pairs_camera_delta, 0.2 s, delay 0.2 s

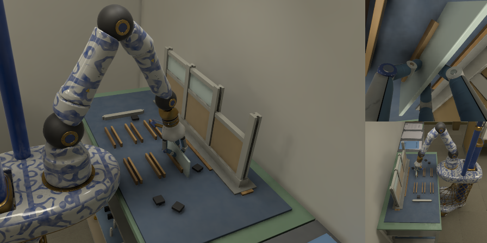R -18 119 1279, 16 77 62, 88 -40 27, 2, tips 0 -16 145, 5 2 145, -5 2 146. Base. Camera 818, 9 -85 -51

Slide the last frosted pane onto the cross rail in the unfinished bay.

position x=+3 y=-20 z=-12 rotation rx=+0.1 ry=+0.1 rz=-0.1 grip=+35 thumb thumb_x=+0 thumb_y=+29 thumb_z=-19 index index_x=-33 index_y=-19 index_z=-35 middle middle_x=+33 middle_y=-19 middle_z=-35 | base forward=+0 left=+0 turn_left=+0.0
